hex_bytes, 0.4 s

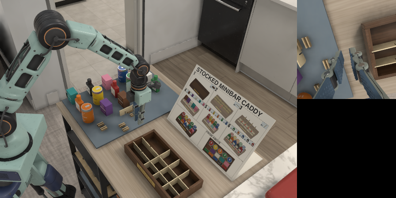R -23 930 901, 0 100 0, 58 0 -81, 16. Base. Camera 1909, 1 67 74, 100 -2 0

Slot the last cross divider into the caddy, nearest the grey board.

91A3B48A7800800800E24800800800
